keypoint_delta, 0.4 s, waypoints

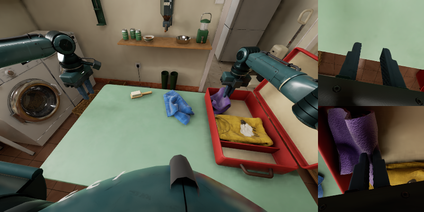R 355 409 478, 0 100 0, 99 0 -15, 8. L -311 340 405, -1 100 -1, -16 -1 -99, 31. Base. Head 9 46. Camera 508, 0 72 70, 100 0 0

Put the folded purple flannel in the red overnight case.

R526532494502499502493499503 L500500500500500500500500500 B500500500
